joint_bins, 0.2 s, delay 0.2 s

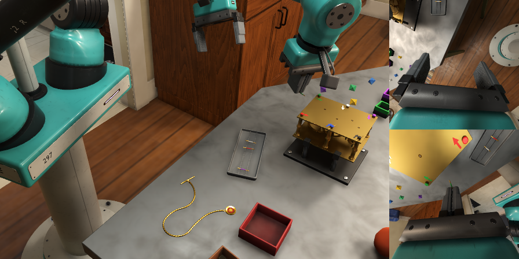R joints -30 57 66 -8 72 -96, 677 85 130, -16 10 -98, -75 -66 5, 1. L joints -13 13 135 2 10 94, 469 172 142, 37 -40 -84, -92 -4 -38, 94. Camera 738 -626 564, -30 71 -64, 92 39 1

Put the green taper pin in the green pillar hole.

132 133 115 145 138 80 0 128 128 128 128 128 128 255
